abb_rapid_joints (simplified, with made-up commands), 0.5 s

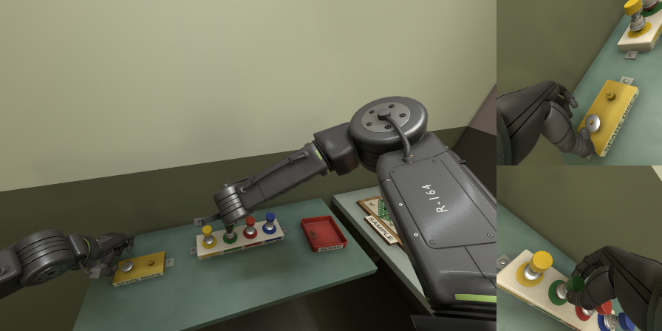R joints 112 23 -128 112 58 -60 107, 519 -69 845, -2 -1 -100, 100 -9 -2, 21, tips 13 21 104, 20 54 105, 5 55 105, -8 34 49, -18 33 44. L joints 84 65 -101 117 56 -46 42, 504 217 817, 0 0 -100, -92 40 0, 23, tips 13 -14 90, 14 -64 92, 5 -37 62, -8 -34 55, -18 -33 50. Torso joints 629. Base. Camera 140 -23 1317, 79 -22 -56, -27 -96 0
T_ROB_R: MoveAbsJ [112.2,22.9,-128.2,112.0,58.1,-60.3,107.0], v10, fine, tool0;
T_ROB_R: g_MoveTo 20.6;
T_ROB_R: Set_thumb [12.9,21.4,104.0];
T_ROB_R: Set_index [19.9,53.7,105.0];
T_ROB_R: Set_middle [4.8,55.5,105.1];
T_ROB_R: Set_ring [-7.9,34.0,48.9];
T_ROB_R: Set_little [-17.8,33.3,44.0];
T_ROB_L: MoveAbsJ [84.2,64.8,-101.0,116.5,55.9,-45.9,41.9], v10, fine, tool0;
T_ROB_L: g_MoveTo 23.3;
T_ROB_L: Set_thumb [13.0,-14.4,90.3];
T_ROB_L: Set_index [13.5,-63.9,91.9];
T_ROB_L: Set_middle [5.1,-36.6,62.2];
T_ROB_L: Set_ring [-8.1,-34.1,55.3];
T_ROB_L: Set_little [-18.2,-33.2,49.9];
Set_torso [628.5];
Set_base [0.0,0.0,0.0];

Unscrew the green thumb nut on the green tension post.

T_ROB_R: MoveAbsJ [111.2,34.6,-130.1,105.8,87.8,-23.8,19.4], v100, fine, tool0;
T_ROB_R: g_MoveTo 5.4;
T_ROB_R: Set_thumb [13.2,34.3,100.5];
T_ROB_R: Set_index [19.3,45.8,103.3];
T_ROB_R: Set_middle [4.9,48.3,102.8];
T_ROB_R: Set_ring [-8.9,35.0,47.6];
T_ROB_R: Set_little [-18.0,35.3,42.7];
T_ROB_L: MoveAbsJ [84.1,64.8,-101.0,116.6,55.8,-45.9,42.0], v10, fine, tool0;
T_ROB_L: g_MoveTo 23.8;
T_ROB_L: Set_thumb [12.9,-13.8,90.8];
T_ROB_L: Set_middle [5.1,-36.7,61.7];
T_ROB_L: Set_ring [-8.1,-34.1,55.4];
T_ROB_L: Set_little [-18.1,-33.2,49.9];
